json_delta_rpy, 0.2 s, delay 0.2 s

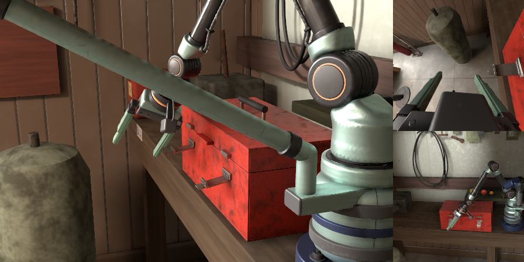R 448 234 799, 57 30 -77, -5 -92 -39, 80. Camera -556 419 1096, 92 -29 -26, -30 -95 -2

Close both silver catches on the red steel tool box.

{"arm": {"position": {"x": 6.8, "y": -3.4, "z": -1.6}, "rotation": {"roll": 0.0, "pitch": 0.0, "yaw": -0.8}}}
